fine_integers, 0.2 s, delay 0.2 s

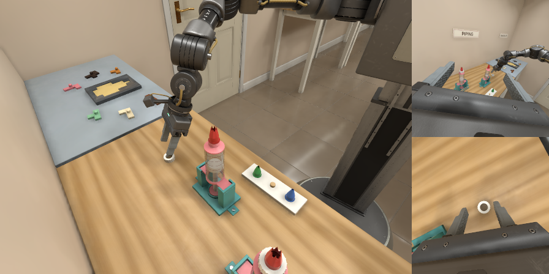R 628 -527 71, 38 -18 -91, -43 -90 0, 57. L 471 137 459, 53 -84 -7, -84 -53 -9, 110. Base. Camera 903 -94 536, -54 -52 -67, -66 75 -6
62794,-52740,7116,29012,-6605,6402,5733,47080,13659,45870,16557,-10127,16231,11000,0,0,0

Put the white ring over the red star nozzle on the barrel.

62864,-53467,4742,28991,-6671,6386,5733,47100,13678,45868,16551,-10126,16233,11000,2,0,1
